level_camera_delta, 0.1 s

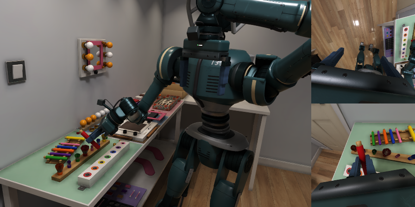R -245 409 862, -74 68 -5, -7 1 100, 16. L 128 119 607, 0 100 0, -70 0 71, 110. Base. Camera 556, 1 27 96, 100 -5 0

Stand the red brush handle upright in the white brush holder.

R531490454499497508484 L500500500 B500500500
